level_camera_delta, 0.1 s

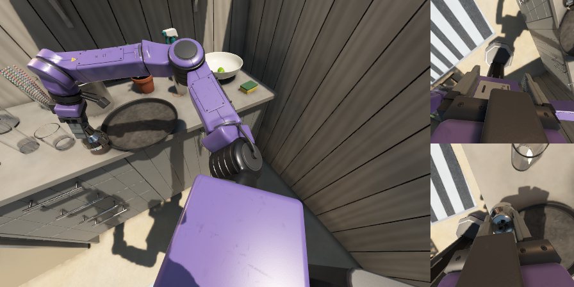R -472 376 348, -31 94 -11, -33 1 94, 45. L -296 141 14, 0 100 0, 27 0 96, 94. Camera 501, 0 80 61, 100 0 0

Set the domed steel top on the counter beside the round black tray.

R457517474500489501490 L500500500500500500500
